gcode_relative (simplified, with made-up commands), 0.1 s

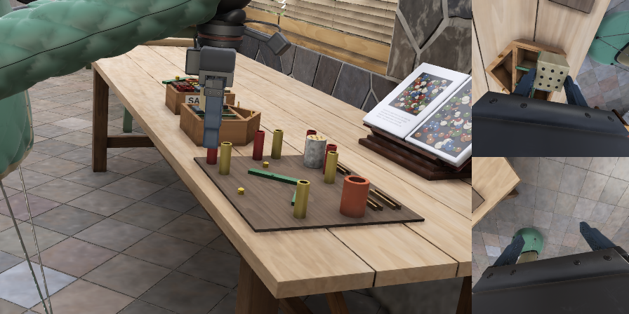R 638 -539 1077, 0 0 -100, 0 -100 0, 110. L 602 380 967, 0 0 -100, -94 -35 0, 56. Camera 662 -1407 1310, 1 95 -30, 100 1 9

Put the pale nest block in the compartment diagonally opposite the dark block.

T1 G91 G1 X0.1 Y0.0 Z0.0
T2 G91 G1 X-1.0 Y4.0 Z-1.1 A0.2 B0.1 C-0.5 S45.6
